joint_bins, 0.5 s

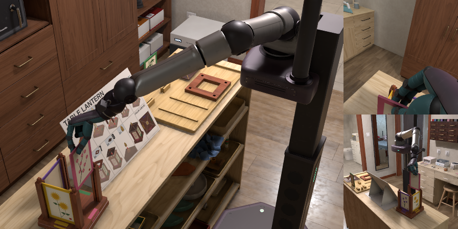R joints -83 75 -48 53 41 21 49, 440 696 1187, -2 47 -88, 98 18 7, 0, tips 15 40 125, 24 55 125, 7 54 125, -10 43 56, -22 41 51. Torso joints 978. Base. Camera -349 1528 2148, 39 -70 -60, -87 -49 0

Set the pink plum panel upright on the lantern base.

132 156 131 115 130 113 139 0 128 128 128 128 128 128 128 128 128 128 128 128 128 128 128 128 128 128 128
